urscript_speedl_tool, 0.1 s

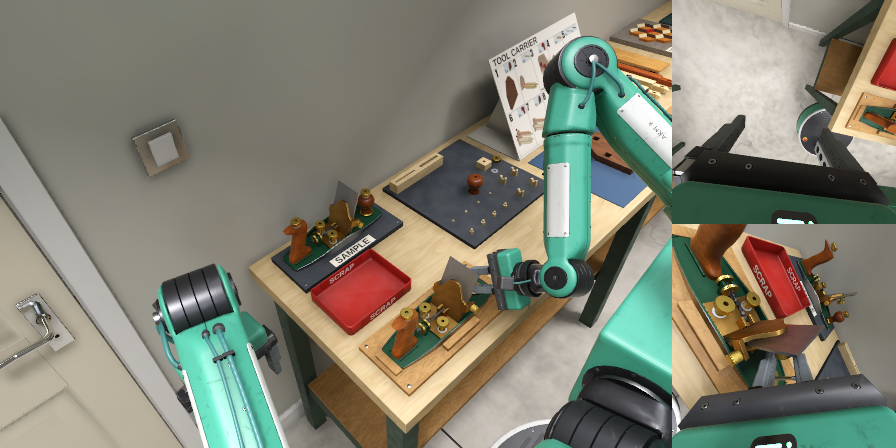R 204 810 663, -69 54 48, -16 -76 63, 23. L -188 634 337, 0 100 0, 72 0 70, 110. Base. Camera 894, -6 69 73, 100 9 0

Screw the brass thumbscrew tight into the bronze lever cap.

speedl(in_tool([0.003, 0.001, 0.006, 0.30, -0.04, -0.01]), a=5) # right
rq_move(254) # right
speedl(in_tool([0.000, 0.000, 0.000, 0.00, 0.00, 0.00]), a=5) # left
rq_move(0) # left
set_base([0.000, 0.000, 0.00])
